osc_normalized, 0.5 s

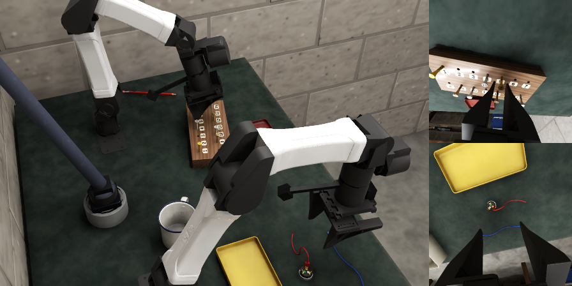R 398 -296 917, -6 -1 -100, 9 100 -2, 75. L 295 207 862, 25 -7 -97, 24 97 0, 22. Camera -10 -807 1742, 24 69 -68, 94 -34 0

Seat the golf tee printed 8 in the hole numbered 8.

[0.000, 0.000, 0.000, 0.000, 0.000, 0.000, -1.00, 0.000, -0.001, -0.003, 0.003, 0.005, 0.002, 0.85]
